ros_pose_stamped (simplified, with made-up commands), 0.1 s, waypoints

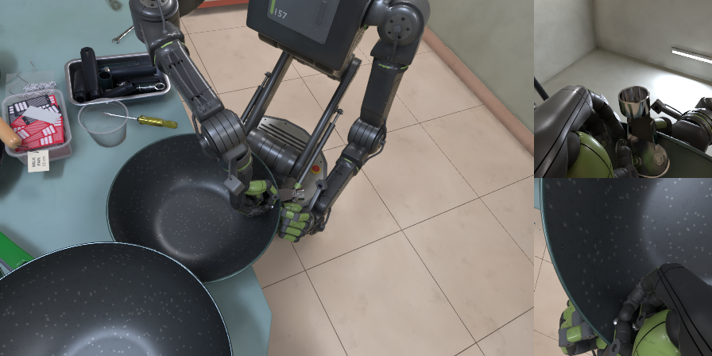R 477 172 81, -41 76 -50, 44 -31 -84, 0, tips 17 37 106, 19 54 107, 7 44 67, -10 42 60, -22 40 54. L 482 173 84, 43 -78 46, -41 -62 -66, 4, tips 18 -34 104, 18 -61 107, 7 -44 75, -10 -41 67, -21 -41 60. Camera 849 244 750, -53 -15 -83, -48 86 16
right_pose: {position: {x: 0.4770, y: 0.1721, z: 0.0808}, orientation: {x: -0.808, y: -0.313, z: 0.065, w: 0.495}}
right_gripper: {position: 0.0000}
right_thumb: {thumb_x: 0.0174, thumb_y: 0.0371, thumb_z: 0.1057}
right_index: {index_x: 0.0189, index_y: 0.0535, index_z: 0.1074}
right_middle: {middle_x: 0.0067, middle_y: 0.0443, middle_z: 0.0672}
right_ring: {ring_x: -0.0097, ring_y: 0.0416, ring_z: 0.0597}
right_little: {little_x: -0.0215, little_y: 0.0401, little_z: 0.0539}
left_pose: {position: {x: 0.4823, y: 0.1732, z: 0.0843}, orientation: {x: 0.301, y: -0.423, z: 0.849, w: 0.094}}
left_gripper: {position: 0.0036}
left_thumb: {thumb_x: 0.0177, thumb_y: -0.0339, thumb_z: 0.1045}
left_index: {index_x: 0.0184, index_y: -0.0611, index_z: 0.1072}
left_middle: {middle_x: 0.0068, middle_y: -0.0439, middle_z: 0.0747}
left_ring: {ring_x: -0.0102, ring_y: -0.0409, ring_z: 0.0670}
left_little: {little_x: -0.0215, little_y: -0.0405, little_z: 0.0604}

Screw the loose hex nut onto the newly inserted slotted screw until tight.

right_pose: {position: {x: 0.4773, y: 0.1719, z: 0.0809}, orientation: {x: -0.809, y: -0.311, z: 0.066, w: 0.495}}
right_thumb: {thumb_x: 0.0177, thumb_y: 0.0386, thumb_z: 0.1048}
right_index: {index_x: 0.0187, index_y: 0.0522, index_z: 0.1067}
right_middle: {middle_x: 0.0066, middle_y: 0.0443, middle_z: 0.0672}
right_ring: {ring_x: -0.0097, ring_y: 0.0417, ring_z: 0.0595}
right_little: {little_x: -0.0210, little_y: 0.0401, little_z: 0.0547}
left_pose: {position: {x: 0.4821, y: 0.1732, z: 0.0849}, orientation: {x: 0.301, y: -0.426, z: 0.848, w: 0.098}}
left_gripper: {position: 0.0000}
left_thumb: {thumb_x: 0.0186, thumb_y: -0.0366, thumb_z: 0.1040}
left_index: {index_x: 0.0185, index_y: -0.0567, index_z: 0.1067}
left_middle: {middle_x: 0.0067, middle_y: -0.0441, middle_z: 0.0744}
left_ring: {ring_x: -0.0102, ring_y: -0.0410, ring_z: 0.0662}
left_little: {little_x: -0.0211, little_y: -0.0405, little_z: 0.0600}
